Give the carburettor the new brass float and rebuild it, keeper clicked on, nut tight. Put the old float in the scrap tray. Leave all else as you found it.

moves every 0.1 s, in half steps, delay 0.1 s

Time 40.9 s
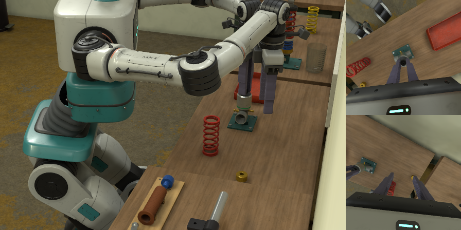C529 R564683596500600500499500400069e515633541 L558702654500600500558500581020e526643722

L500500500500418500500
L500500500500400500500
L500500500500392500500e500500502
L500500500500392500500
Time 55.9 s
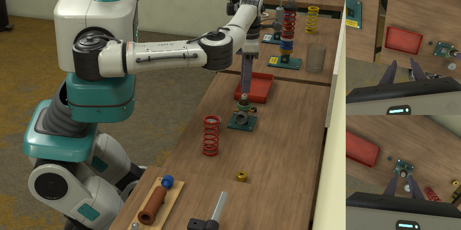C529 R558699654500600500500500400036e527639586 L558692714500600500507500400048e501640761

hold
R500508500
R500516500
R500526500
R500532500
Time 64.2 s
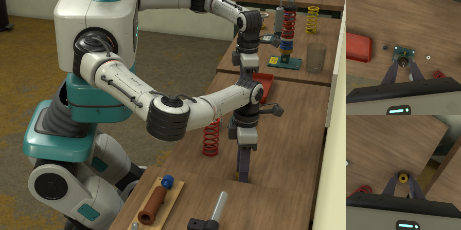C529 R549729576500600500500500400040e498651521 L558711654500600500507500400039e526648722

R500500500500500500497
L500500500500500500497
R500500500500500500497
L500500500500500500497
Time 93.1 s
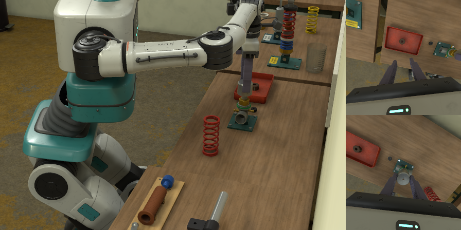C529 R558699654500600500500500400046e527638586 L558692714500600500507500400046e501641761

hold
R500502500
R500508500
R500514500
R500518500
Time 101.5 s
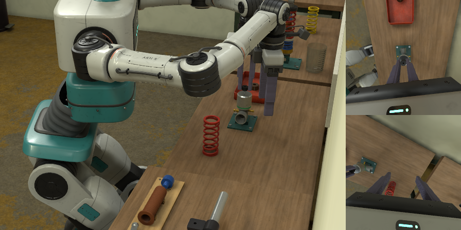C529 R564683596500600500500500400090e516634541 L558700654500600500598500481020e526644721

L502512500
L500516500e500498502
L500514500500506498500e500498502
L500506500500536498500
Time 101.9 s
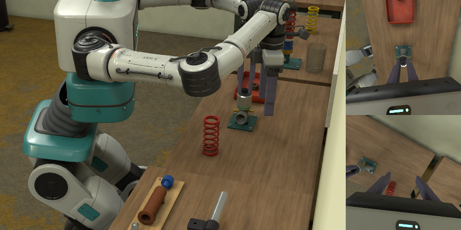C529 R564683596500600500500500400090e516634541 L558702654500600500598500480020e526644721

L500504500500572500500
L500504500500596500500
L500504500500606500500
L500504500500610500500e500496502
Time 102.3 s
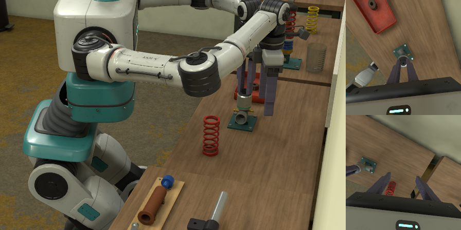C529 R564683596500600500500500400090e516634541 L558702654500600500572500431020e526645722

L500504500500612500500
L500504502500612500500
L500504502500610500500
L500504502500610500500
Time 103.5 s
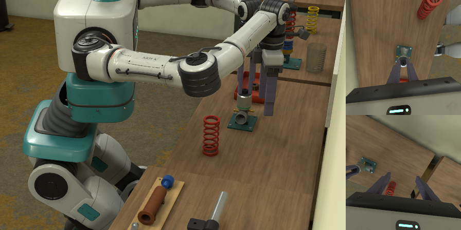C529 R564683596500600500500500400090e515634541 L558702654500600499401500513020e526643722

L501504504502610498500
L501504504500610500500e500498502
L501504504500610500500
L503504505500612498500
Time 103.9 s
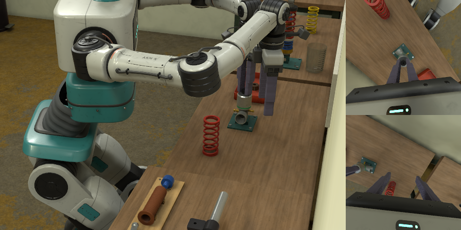C529 R564683596500600500500500400090e516634541 L558702654499600499442500582020e526643722

L503504505500612498500
L504504503500610498500e500498502
L504504503500608498500
L504502503500602498500
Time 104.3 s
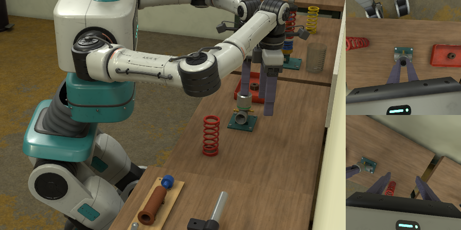C529 R564683596500600500500500400090e516634541 L558703654500600500522500598020e526643722

L504502503500588500500
L504502503500554500500
hold
hold
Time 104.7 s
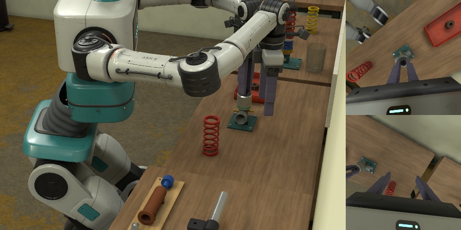C529 R564683596500600500500500400090e515634541 L558703654499600500568501573020e526644722

hold
L500500500500500500500
hold
hold
hold
L500500500500500500510
L500500500500500500508
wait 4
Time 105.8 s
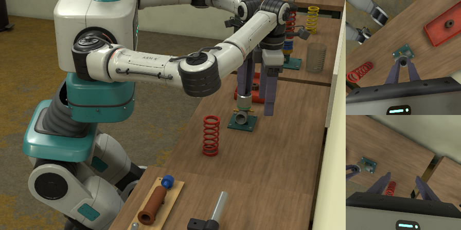C529 R564683596500600500500500400090e516634541 L558703654499600500568501573028e526644722

L502500500500486500500
L502502500500450498500
L502502500500418498500
L500502500500402500500
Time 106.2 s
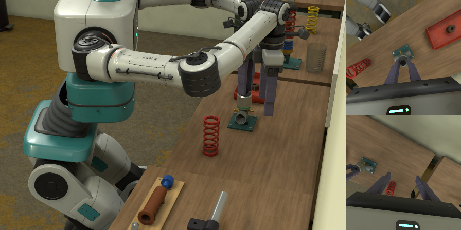C529 R564683596500600500500500400090e516634541 L558703654500600500555500584028e526644722

L500500500500394500500e500498500
L500500500500390500500
L500498500500390500500
L500500500500390500500
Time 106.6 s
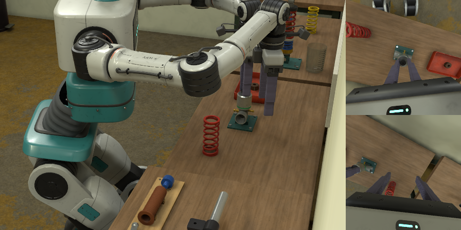C529 R564683596500600500500500400090e516634541 L558703654500600500490500599028e526644722

L500500500500390500500e500500500
L500500500500392502500
L500500500500392500500
L500500500500390500500e500500500
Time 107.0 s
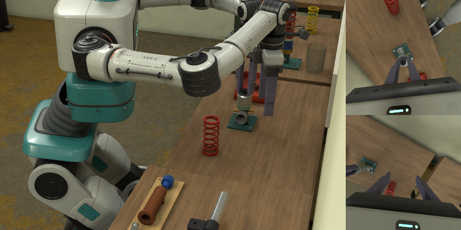C529 R564683596500600500500500400090e516634541 L558703654500600500419500559028e526645722

L500500500500390500500
R500500500 L500500500500390500500
L498500498500390502500e500498500
L498500500500390502500
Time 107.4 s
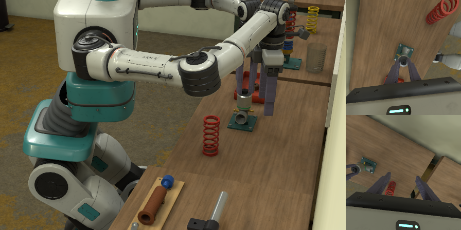C529 R564683596500600500500500400090e516634541 L558703654500600500405500470028e526646722

L500498500500390500500
L502498500500392500500
L500500500500392500500
L500500500500390500500e500502500
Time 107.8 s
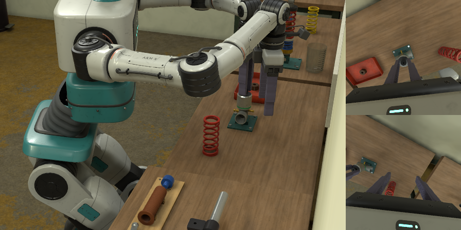C529 R564683596500600500500500400090e516634541 L558702654500600500449500414028e526646721

L500500500500390500500
L500500500500390500500
L500500498500390500500e500502498
L500500498500390500500
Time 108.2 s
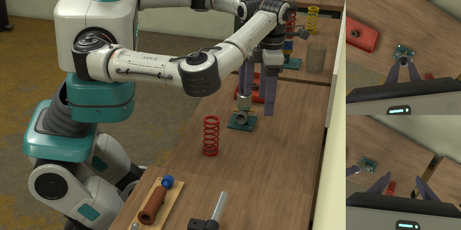C529 R564683596500600500500500400090e516634541 L558702654500600500539500408028e526647721

L500500500500394500500
L500500502500402500500e500502500
L500500500498422500500
L500500500498458500500
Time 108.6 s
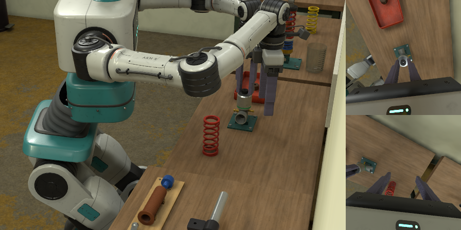C529 R564683596500600500500500400090e516634541 L558703654500600500593500464028e526647721

hold
hold
L500500500500502500486
hold
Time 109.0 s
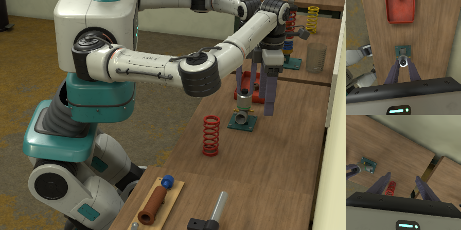C529 R564683596500600500500500400090e516634541 L558702654500600500598500481028e526648721

hold
hold
hold
hold
L500500500500514500493
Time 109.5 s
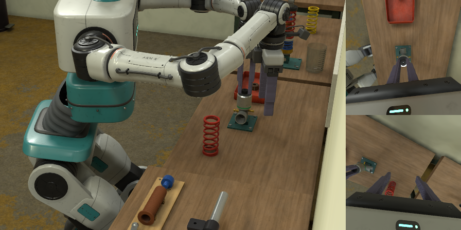C529 R564683596500600500500500400090e516634541 L558702654500600500598500481020e526648721

L500500500500548500504
L500500500500580500500e500492502
L500500500500598500500
L500500500500606500500
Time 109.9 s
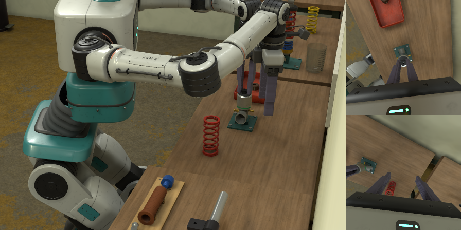C529 R564683596500600500500500400090e516634541 L558703654500600500586500449019e526647721

L500500500500610500500
L500500500500610498500e500494502
L500500500500610500500
L500500500500610500500
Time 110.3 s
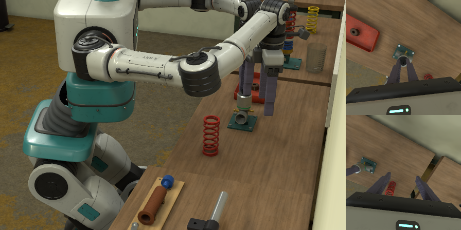C529 R564683596500600500500500400090e516634541 L558703654500600500522500402020e526646721

L500500500500610500500
L500500500500610500500e500494502
L500500500500610500500
L500500500500610500500
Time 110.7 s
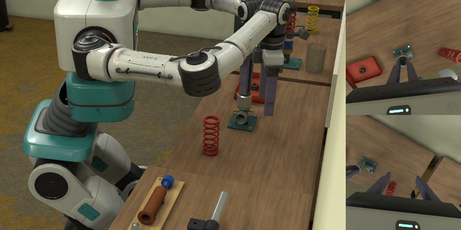C529 R564683596500600500500500400090e516634541 L558703654500600500442500418020e526646721

L500500502500610500500
L500500502500610500500e500494502
L500500502500608500500
L500500502500608500500
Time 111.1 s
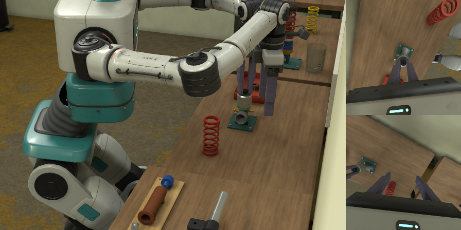C529 R564683596500600500500500400090e516634541 L558703654500600500401500488020e526645721

L500500502500610500500
L502500502500610500500e500494502
L502500500500610500500
L502500500500610500500
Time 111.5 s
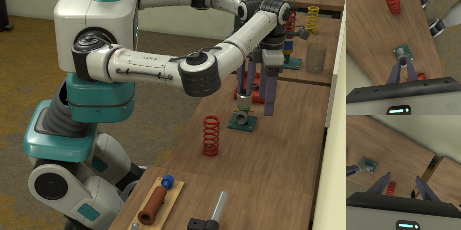C529 R564683596500600500500500400090e516634541 L558703654500600500424500566020e526645721

L502500500500610500500
L502500500500610500500e500496500
L502500500500610500500
L502500500500606500500
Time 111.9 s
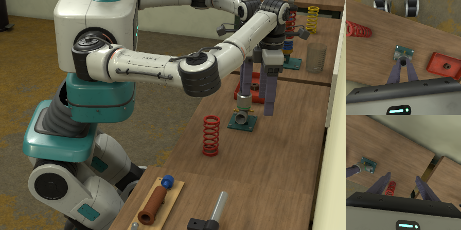C529 R564683596500600500500500400090e516634541 L558703654500600500498500600020e526644721

L502500500500598500500
L502500500500578500500
L502500500498540500500
L502500500498512500500
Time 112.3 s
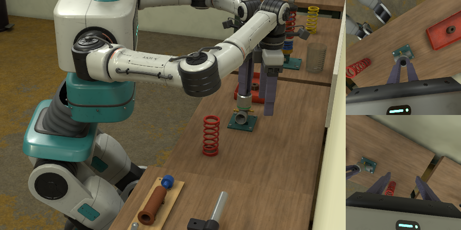C529 R564683596500600500500500400090e516634541 L558703654500600501564500577020e526644721

Le499490504
hold
hold
L502500500500498500510
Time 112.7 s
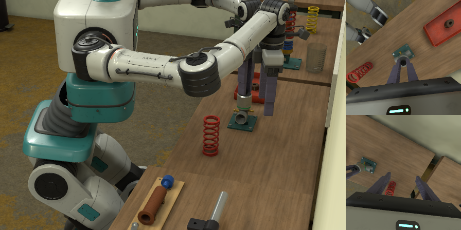C529 R564683596500600500500500400090e516634541 L558703654500600500569500573020e526643722

L502500500500498500508
hold
hold
L498500500500486500500
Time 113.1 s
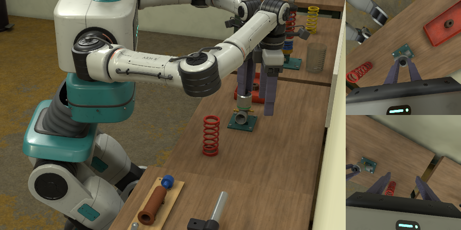C529 R564683596500600500500500400090e516634541 L558703654500600500568500573030e526643722

L498500500500450500500
L500500500500418500500
L500500500500402500500
L500500500500394500500
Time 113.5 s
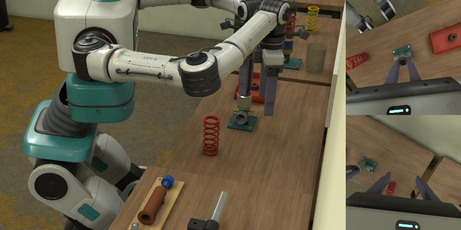C529 R564683596500600500500500400090e516634541 L558703654500600500547500588028e526644722

L500500498500390500500
L500500498500390500500e500496500
L500500500500392500500
L500500500500390500500
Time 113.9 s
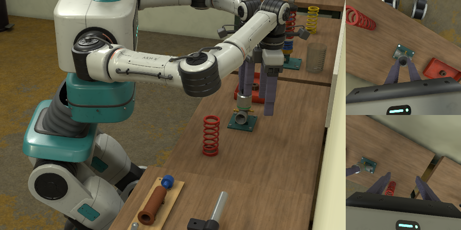C529 R564683596500600500500500400090e516634541 L558703654500600500460500591028e526644722

L500500500500390500500
L500500500500390500500
L500500500500390500500e500500500
L500500500500392502500
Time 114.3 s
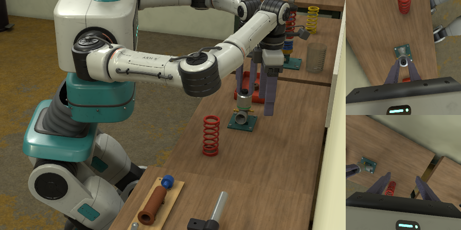C529 R564683596500600500500500400090e516634541 L558703654500600500405500531028e526645722

L500500500500392502500
L498500500500390500500e500500500
L500500500500390500500
L500500500500390500500
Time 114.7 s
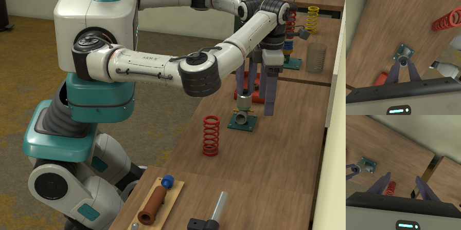C529 R564683596500600500500500400090e516634541 L558703654500600500413500451028e526645722

L500500500500390502500e500500500
L500500500500390502500
L500500500500390500500
L500500500500392500500
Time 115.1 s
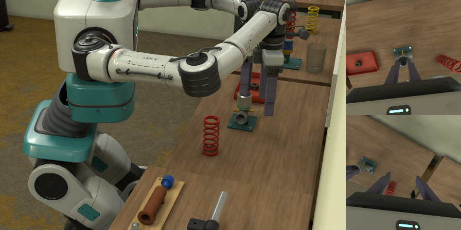C529 R564683596500600500500500400090e516634541 L558703654500600500478500402028e526646721

L500500500500392500500e500500500
L500500500500390500500
L500500500500390500500
L500500500500394500500
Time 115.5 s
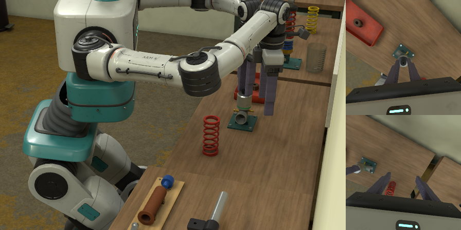C529 R564683596500600500500500400090e516634541 L558702654500600500557500418028e526646721

L500500500500402500500e500502500
L500500500500422500500
L500500500500458500500
hold
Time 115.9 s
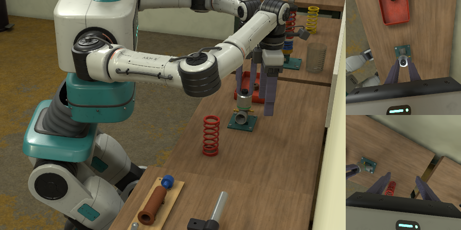C529 R564683596500600500500500400090e515634541 L558703654500600500597500476028e526647721

hold
L500500500500500500487
hold
hold
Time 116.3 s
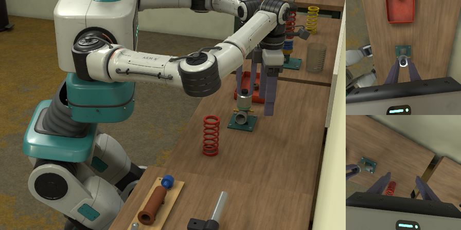C529 R564683596500600500500500400090e516634541 L558703654500600500598500481028e526648721

hold
hold
hold
L500500500500514500493
L500500500500550500504
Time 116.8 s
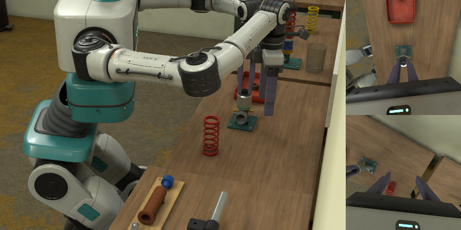C529 R564683596500600500500500400090e516634541 L558703654500600500598500481020e526648721

L500500500500582500500e500494502
L500500500500598500500
L500500500500606500500
L500500500500610500500
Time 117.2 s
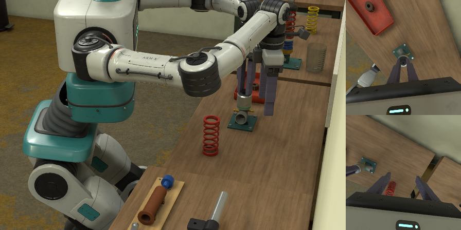C529 R564683596500600500500500400090e516634541 L558703654500600500568500426020e526647721

L500500500500610500500e500494502
L500500500500610500500
L500500500500610500500
L500500500500610500500
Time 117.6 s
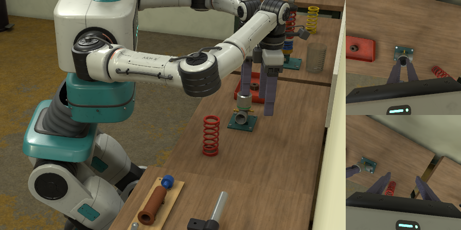C529 R564683596500600500500500400090e516634541 L558703654500600500490500400020e526646721

L500500500500610500500e500492502
L500500500500610500500
L500500500500610500500
L500500500500610500500
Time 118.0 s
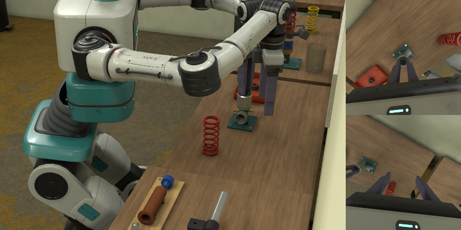C529 R564683596500600500500500400090e516634541 L558703654500600500420500440020e526645721

L500500500500610500500
L500500500500608500500e500492502
L500500500500608500500
L500500500500610500500
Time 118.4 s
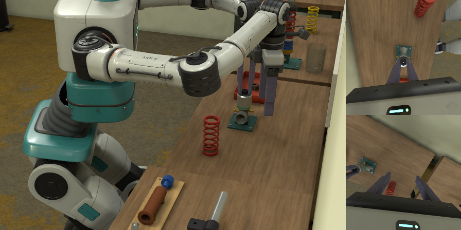C529 R564683596500600500500500400090e516634541 L558703654500600500402500519020e526645722

L500500500500610500500
L500500500500610500500
L500500500500610500500e500490502
L500500500500610500500
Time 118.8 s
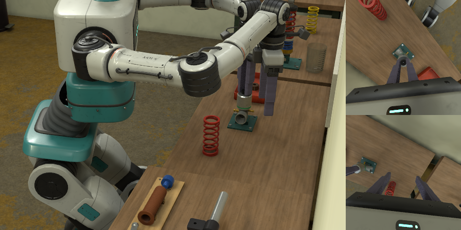C529 R564683596500600500500500400090e516634541 L558703654500600500448500586020e526645722

L500500500500610500500
L500500500500610500500
L500500500500606500500
L500500500500598500500
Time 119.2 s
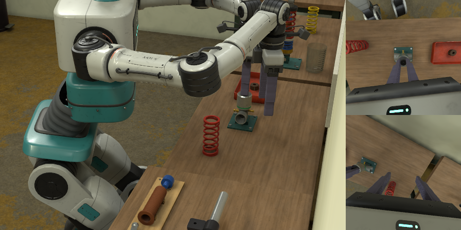C529 R564683596500600500500500400090e516634541 L558703654500600500528500596020e526644722

L500500500500578500500
L500500500500542500500
hold
hold
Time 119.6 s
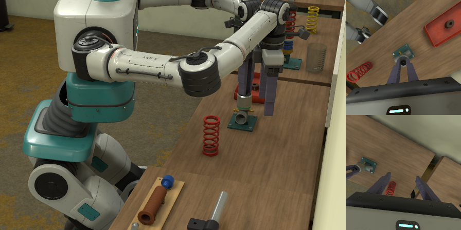C529 R564683596500600500500500400090e516634541 L558703654500600500568500573020e526645721

L500500500500500500510
L500500500500500500508
hold
hold
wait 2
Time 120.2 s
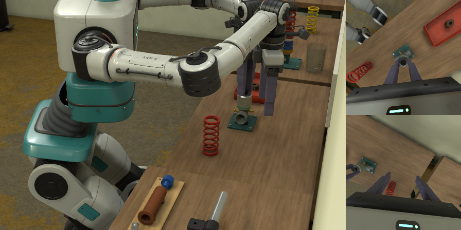C529 R564683596500600500500500400090e516634541 L558703654500600500568500573028e526645721

L502500500500496500500
L502500500500468500500e500492502
L500500500500434500500
L498500500500410500500
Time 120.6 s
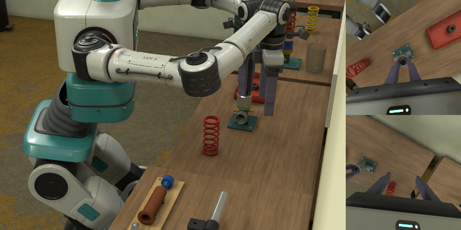C529 R564683596500600500500500400090e516634541 L558703654500600500555500584028e526644721

L498500500500396500500
L500500502500390500500
L500500500500390500500e500500500
L500500500500390500500
